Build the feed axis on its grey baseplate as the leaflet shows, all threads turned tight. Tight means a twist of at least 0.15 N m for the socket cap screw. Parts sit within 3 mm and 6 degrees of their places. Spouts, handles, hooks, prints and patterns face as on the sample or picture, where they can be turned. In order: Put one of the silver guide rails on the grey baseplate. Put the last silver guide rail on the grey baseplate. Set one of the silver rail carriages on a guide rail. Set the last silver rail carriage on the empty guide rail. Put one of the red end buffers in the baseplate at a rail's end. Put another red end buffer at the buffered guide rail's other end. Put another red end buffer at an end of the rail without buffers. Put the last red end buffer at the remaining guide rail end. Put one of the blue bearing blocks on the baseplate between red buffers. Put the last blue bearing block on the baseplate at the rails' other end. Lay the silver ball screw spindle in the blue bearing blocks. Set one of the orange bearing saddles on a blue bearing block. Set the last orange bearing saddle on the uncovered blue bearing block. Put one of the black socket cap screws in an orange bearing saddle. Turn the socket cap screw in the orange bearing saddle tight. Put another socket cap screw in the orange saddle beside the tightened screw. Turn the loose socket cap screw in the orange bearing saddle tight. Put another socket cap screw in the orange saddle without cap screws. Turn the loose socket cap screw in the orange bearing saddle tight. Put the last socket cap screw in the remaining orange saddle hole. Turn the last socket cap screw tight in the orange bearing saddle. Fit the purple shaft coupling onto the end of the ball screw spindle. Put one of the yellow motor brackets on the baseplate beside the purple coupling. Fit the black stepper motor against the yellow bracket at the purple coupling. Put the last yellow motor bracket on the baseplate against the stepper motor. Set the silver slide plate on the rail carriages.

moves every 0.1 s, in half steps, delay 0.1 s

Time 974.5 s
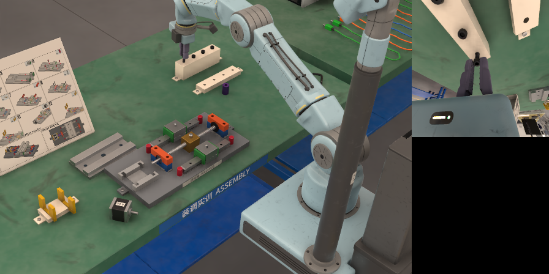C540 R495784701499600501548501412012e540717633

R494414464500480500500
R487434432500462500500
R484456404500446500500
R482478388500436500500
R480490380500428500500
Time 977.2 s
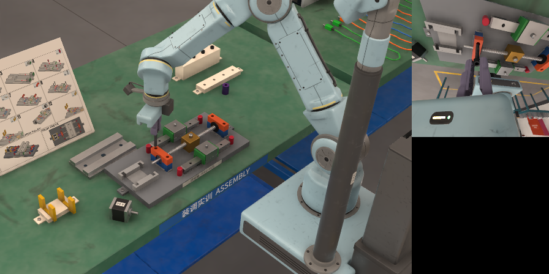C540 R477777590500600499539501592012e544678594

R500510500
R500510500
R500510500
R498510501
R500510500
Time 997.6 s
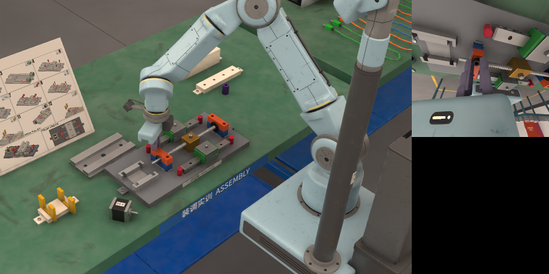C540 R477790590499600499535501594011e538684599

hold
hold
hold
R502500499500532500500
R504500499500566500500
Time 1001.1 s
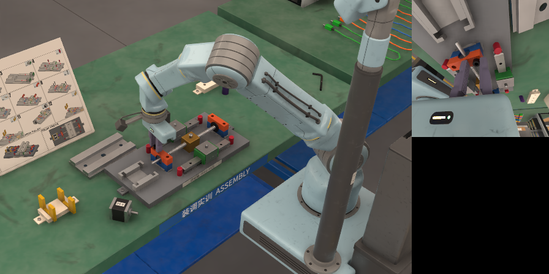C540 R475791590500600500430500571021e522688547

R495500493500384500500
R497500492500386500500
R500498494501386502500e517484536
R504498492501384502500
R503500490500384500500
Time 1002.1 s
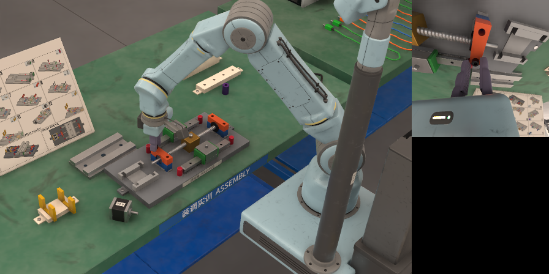C540 R476791587499600499485499401019e531680570

R507500502501386502500
R508502504501386502500
R508500506500386500500
R506500506500384500500
R503500508501384502500e511502537
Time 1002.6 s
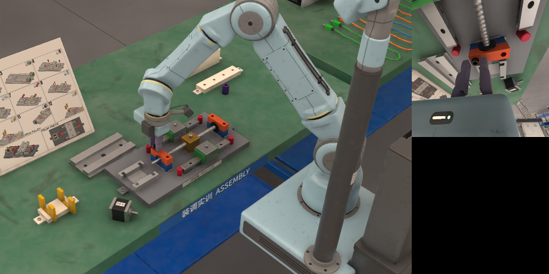C540 R478790588500600499581500442019e535680582

R503500508501384502500e511504537
R501500508500384500500e510506541
R500500511500386500500e508510542
R497500510500388500500
R496500506500390500500
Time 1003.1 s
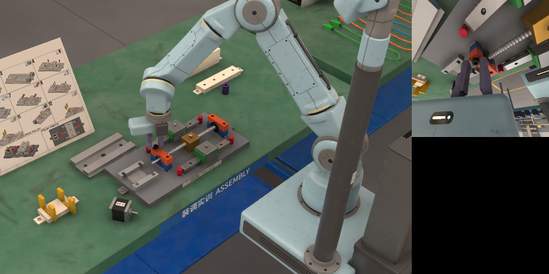C540 R478790590499600499593501538019e537681590

R493502505500400500500
R494502502500416500482
R496500499500450500500
R497500499
R499500498500498500500
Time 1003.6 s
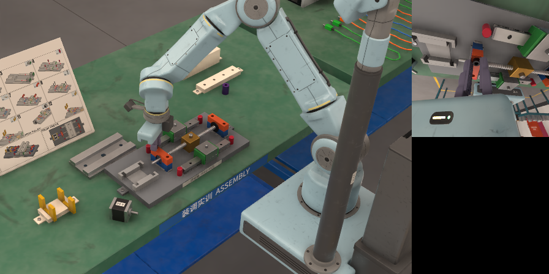C540 R477790590500600499535501594012e538684599

hold
hold
R502500499500532500500
R502500499500566500500
R503502497500590500500
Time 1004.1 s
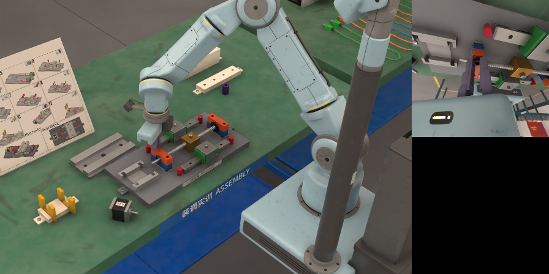C540 R477790590499600499550501587010e538683596

R503502497500606500500
R502502495500612500500
R502502495500616500500e490488453
R500502494500616500500
R500502494500616500500
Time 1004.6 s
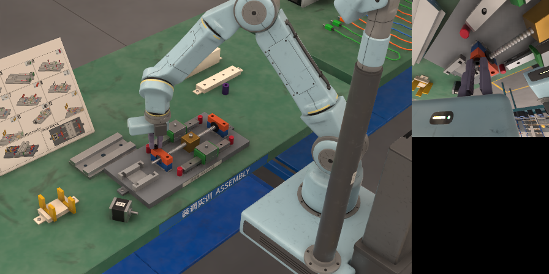C540 R478791589499600499600501502010e536680585

R498502494499614498500
R498502494499614498500
R496502495499616498500
R496502495499614498500
R495502498499594498500
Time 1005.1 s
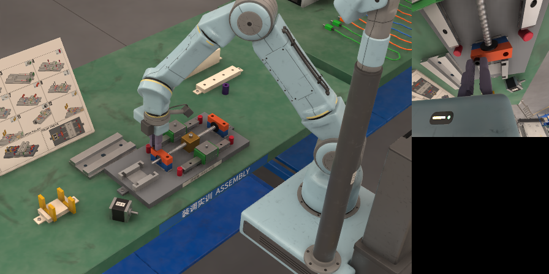C540 R477791588499600499547500412010e533680575

R497502497500568500500
R497502497500566500500e489504470
R495502498499574498500
R496502499499580498500
R496502499498582501500
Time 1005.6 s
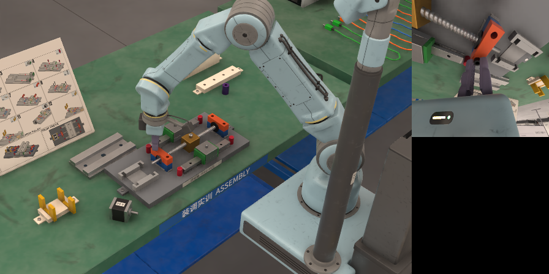C540 R476791588499600500483500402010e530680568

R496502499498580501500
R496502499499582498500
R496502501499582498500
R496502501498580501500
R496502501498582501500
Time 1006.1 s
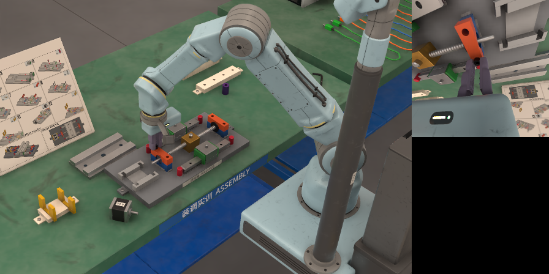C540 R475791588500600500414500449010e527682559

R496502501498582501500e484514465
R498502501497580499500
R499502503499582498500
R499502503500582500500
R500500500500492500500
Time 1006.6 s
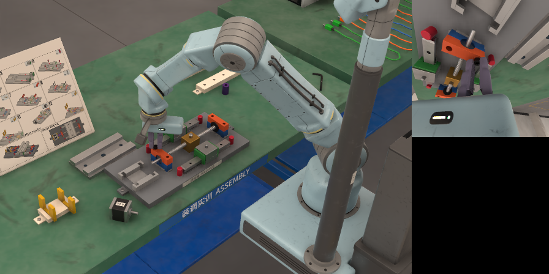C540 R475791589500600500403500525010e523686550

R499500498
hold
hold
R500500500500498500500
R500500500500500500500
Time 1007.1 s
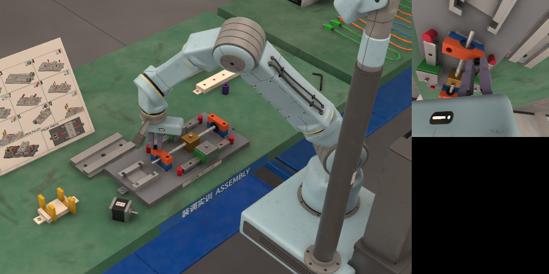C540 R475791589500600500401500515010e524685552

R500502500500516500500
R499502503500536500500
R499504503500554500500
R499504503500568500500
R501504504500574500500
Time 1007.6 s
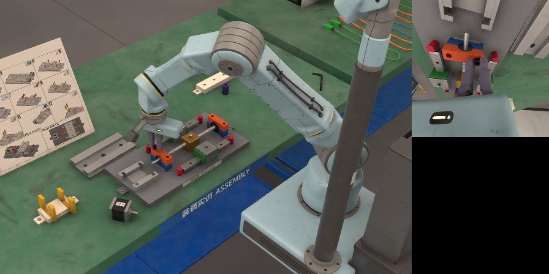C540 R475791590500600500410500544011e523686550

R501504504500574500500
R503504503500574500500
R505504502500574500500e485524463
R505504502499566498500
R505504502499554498500
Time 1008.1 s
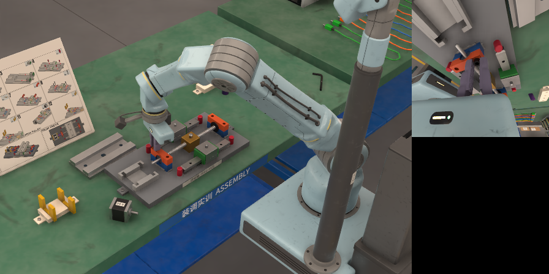C540 R476791590500600500463500593011e519692540

R503504501500532500500
hold
R501504502502504499500
hold
hold
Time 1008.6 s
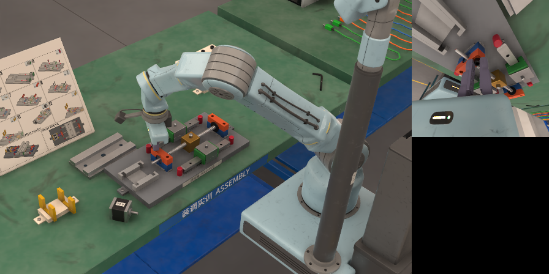C540 R476791590500600500477500597010e519693538

R500500500500500500500
hold
hold
hold
R500500500500500500510
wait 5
R500500500
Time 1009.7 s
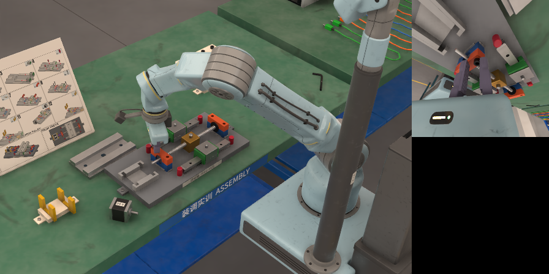C540 R476791591500600500477500597021e519693538

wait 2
R499500503
R499496504500498500500
R503480514500492500500
R505466528500482500500
R511468557500464500500
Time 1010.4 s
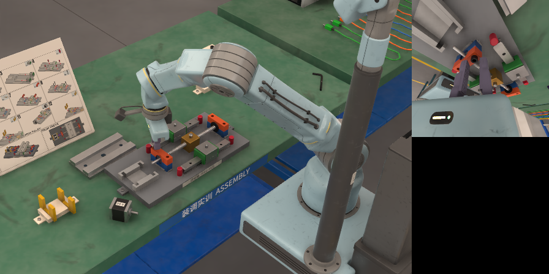C540 R477787594500600500470500595021e520691541

R519480585500446500500
R523488609500432500500
R525496616500426500500
R524500617500424500500
R525500616500424500500
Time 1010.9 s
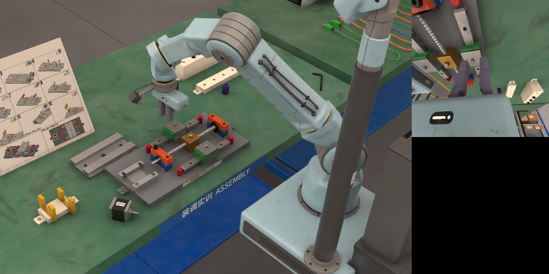C540 R482784622500600500420500559021e523687567

R525500616501426502500
R526500618501424502500
R525500614502426499500
R524500617502424499500
R523500615500424500500
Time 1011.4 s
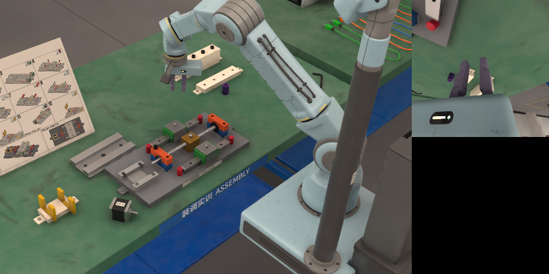C540 R489784654500600500400500492021e528691595

R525500616501424502500
R526500618501424502500
R525500616500424500500
R525500614502426499500
R524500612503426501500
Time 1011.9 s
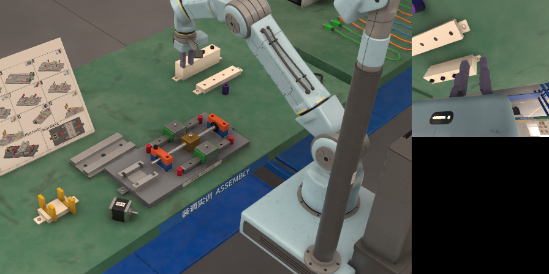C540 R496784687500600500431500428021e536704621

R522504600501434502500
R517508585500444500500
R510512560500460500500
R507520538501474502500
R502518518501488502500
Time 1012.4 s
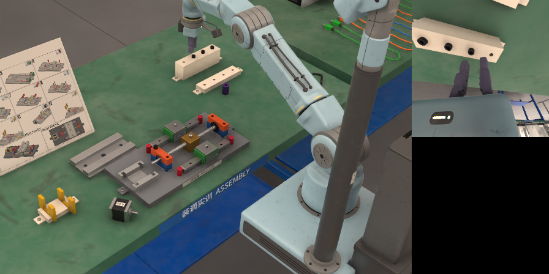C540 R501787707499600500470499405021e541723637

R499508504
hold
hold
hold
R500502500
R500506500
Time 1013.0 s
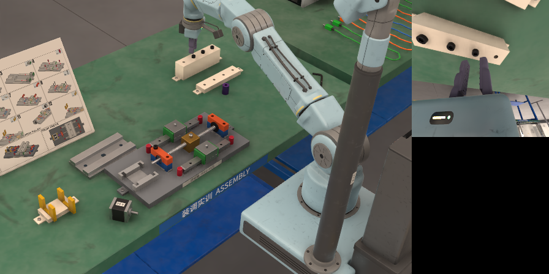C540 R501788708499600500471499404021e542724638

R502512499
R506518498502500499500
R506520500
R503520501
R501516502
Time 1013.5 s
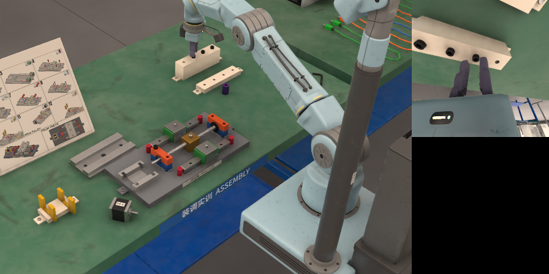C540 R502792708499600501471500404021e542724638

R501508502
R501502502
hold
hold
R500500500500500500480
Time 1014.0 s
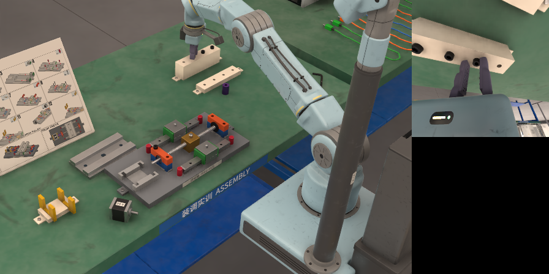C540 R502794708499600501471500404021e542725638

hold
hold
hold
hold
hold
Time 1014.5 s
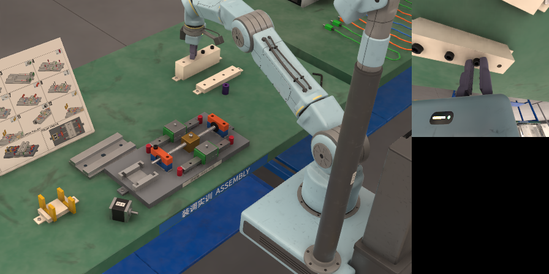C540 R502794708499600501471500404012e542725638

hold
hold
R500492500
R498480501
R498454501
R499432496500498500500
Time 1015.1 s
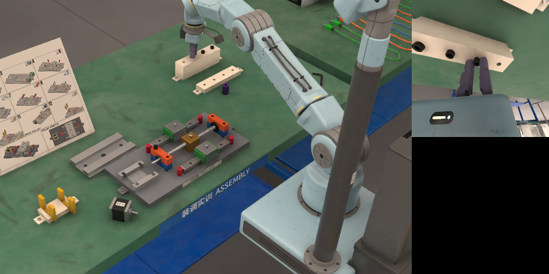C540 R502791708499600500471500404012e542724638

R499422484500490500500
R495426466500480500500
R490450442500466500500
R491476425500456500500e501414442
R488490411498448501500
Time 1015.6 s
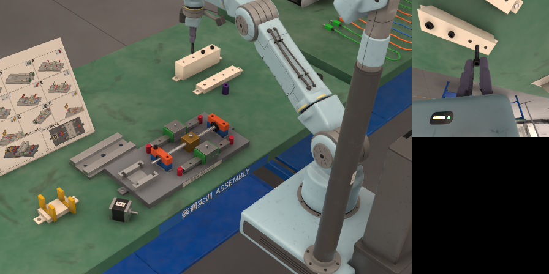C540 R500773699499600501491501400012e543706628

R487496396500440500500
R486498382500430500500
R483498372500426500500
R483500372499426498500
R486500374499426498500
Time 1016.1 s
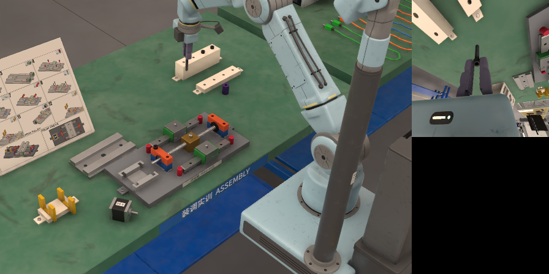C540 R496772668499600500552501414012e548685611

R485500372498424501500
R484500374498426501500
R484500374500426500500
R483498371500424500500
R485498372500426500500
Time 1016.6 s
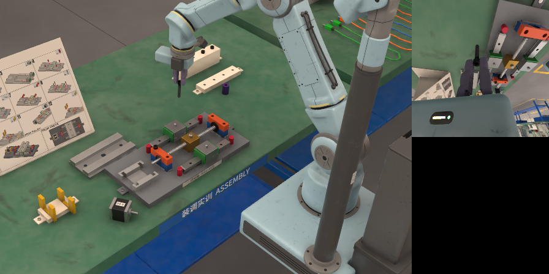C540 R492772632499600500596501471012e553675597

R484500374500426500500
R485500372499424498500
R484500374499426498500
R485502378498428501500
R487506395498438501500
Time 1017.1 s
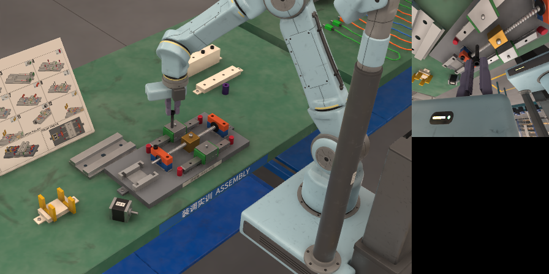C540 R488772597499600499591501542012e553671587

R489514413498450501500
R493522449500470500500
R498522482500488500500
R499514496
hold
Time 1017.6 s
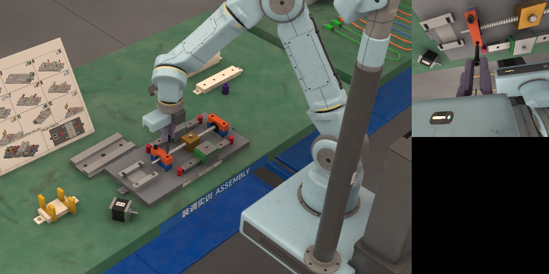C540 R486776581499600499573501569012e549672585

hold
hold
R500502500
R500504500502500499500
R500506500504500499500
R500506500504500499500
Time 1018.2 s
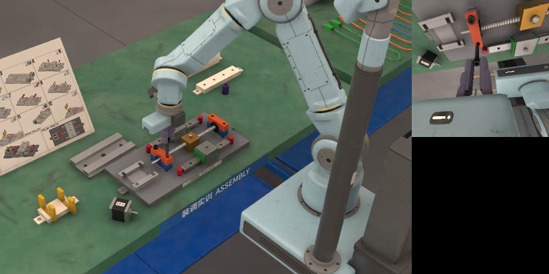C540 R486777581499600499573501569012e549672585

R501508502
R501510502
R500510500
R499510498
R500510500
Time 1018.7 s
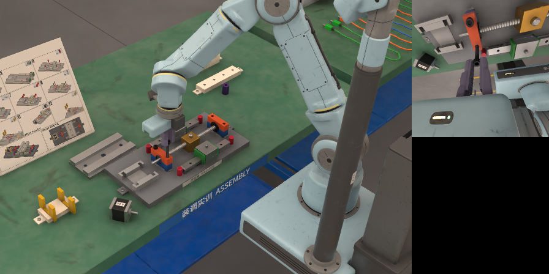C540 R486779581500600501573499569012e547673585

R500508500
R500510500
R500510500
R500510500
R500510500
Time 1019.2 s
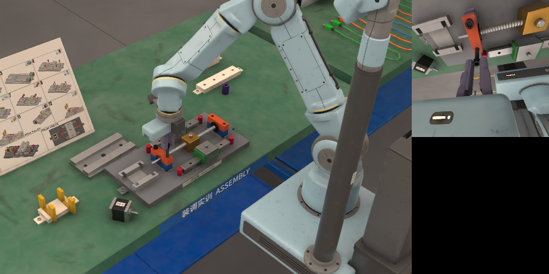C540 R486782581500600501573499569012e545674585

R500510500
R500510500
R500510500
R500510500
R500510500
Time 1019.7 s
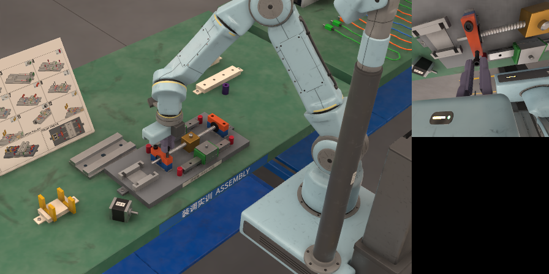C540 R486785581500600501573499569012e544675586

R500510500
R500510500
R500510500
R500510500
R500508500
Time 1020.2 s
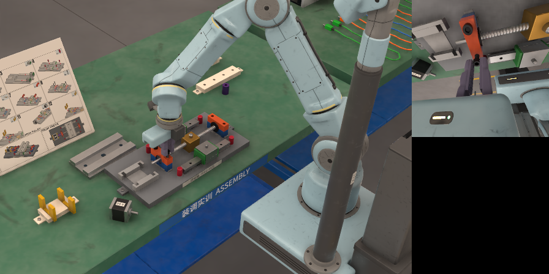C540 R486788581500600501573499569012e542676586

R500508500
R501510502
R501508502
R500500500
hold
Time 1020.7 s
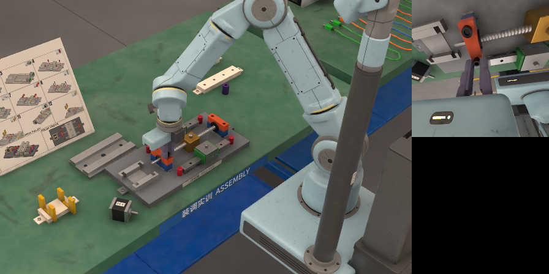C540 R486790581500600501573499569012e541677587

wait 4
R500500500498532501500
R501500497496566501500
R501500496499590503500
R501500496500606500500
R501500496500612500500
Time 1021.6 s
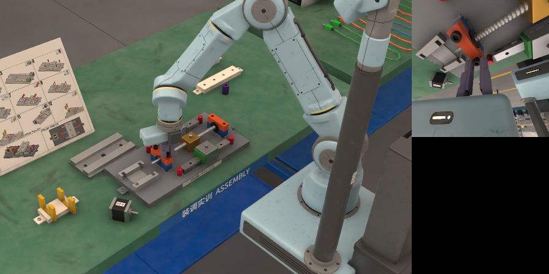C540 R486790580500600499595500531012e540676583

R499500496501614502500
R499500496500612500500
R497500497500612500500e489498455
R497500497502616499500
R495500498501616497500
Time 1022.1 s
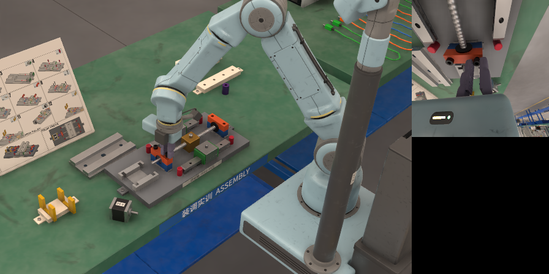C540 R486790579499600499573500431012e538675573

R496500499499612498500
R496500499500614500500
R496500501500614500500
R496500501500614500500
R496500501499616498500e487510456
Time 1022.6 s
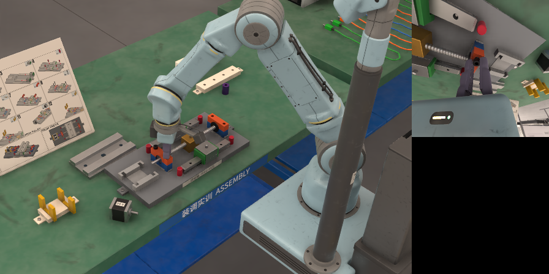C540 R484790579499600500461500408012e535676560

R499500503499612498500
R499500503500614500500
R499500503498614501500
R501502502497614499500
R501502502497612499500e484518453
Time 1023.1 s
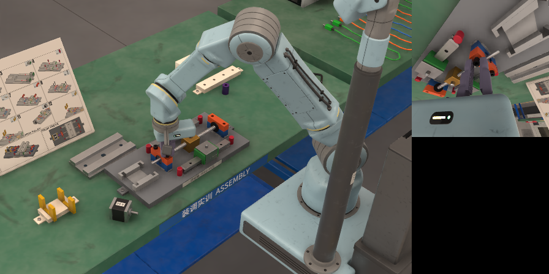C540 R483790581500600501400500492012e531680549

R503502501500614500500
R503502501500610500500
R503502501498596501500
R502502499498576501510
R500500500498544501507
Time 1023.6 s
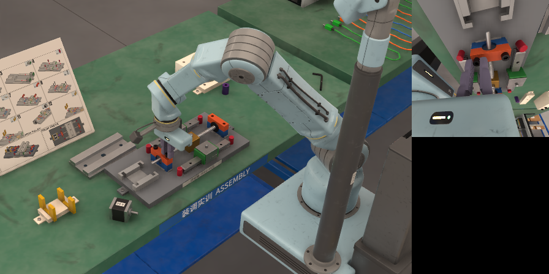C540 R484790582500600501434499575012e528684539

R499500498499508498500
R497500499499470498500
R495500498500436500500
R495500498498408501500
R496500495500390500500
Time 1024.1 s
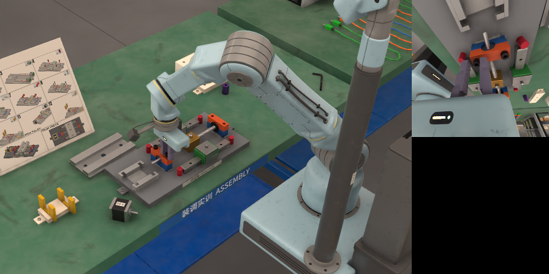C540 R483790581500600500425500566019e528683542

R498500494501384502500
R499498492501384502500
R499498492500386500500
R501500491500384500500
R504500492500386500500e512488534
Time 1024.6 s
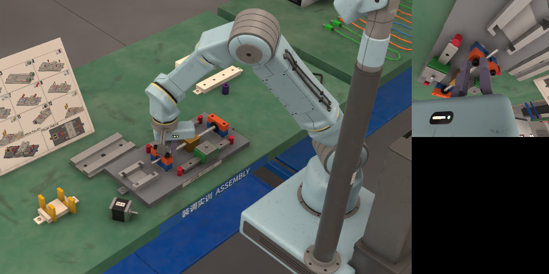C540 R483790580500600500404500472019e532679552

R506500494500384500500
R509500495500384500500
R508500499501382502500
R508498499501386502500
R508500499500386500500
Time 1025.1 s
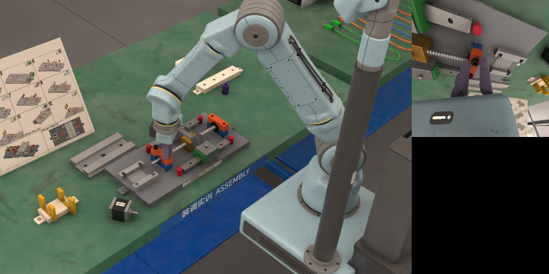C540 R484790578499600500482499402019e536676563

R508500504500384500500
R508500506501384502500
R506498506501384502500
R505498507500386500500
R505500507500386500500e508504535
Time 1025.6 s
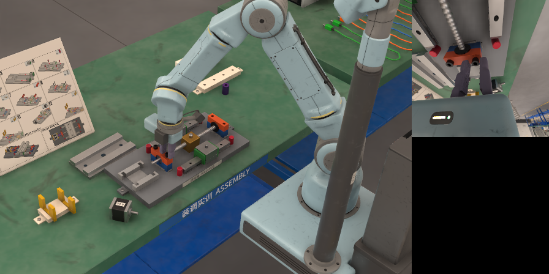C540 R487790579499600499587500450019e540675577

R503502508500386500500e507504533
R501500508500386500500
R497500510500384500500
R496500508500384500500
R494502506500386500500
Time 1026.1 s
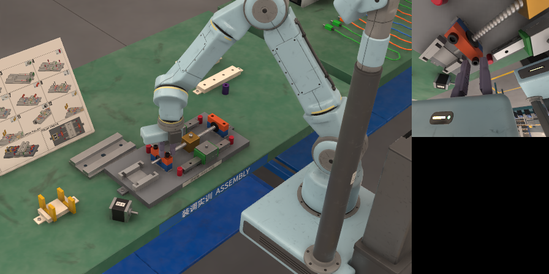C540 R487790581500600499590501544019e541676585

R493502505500402500500
R494500502498424501481
R497498499498456501500
R499500498500486500500
hold
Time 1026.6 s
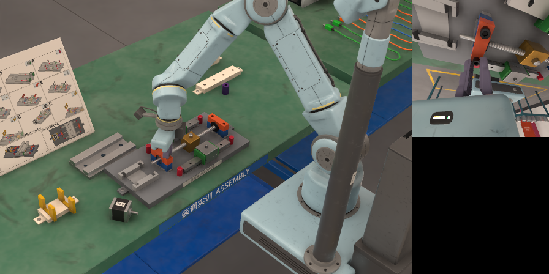C540 R485789582499600499529502596013e542679594

hold
R501502497500532500500
R503502497500566500500
R503502497500590500500
R504502494499610498500e493488456
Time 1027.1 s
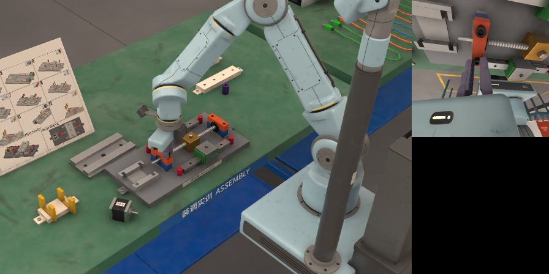C540 R486790581499600499559501581012e542678590

R502502495499614498500
R502502493500614500500
R500502494500616500500
R500502494500616500500
R498502494500618500500
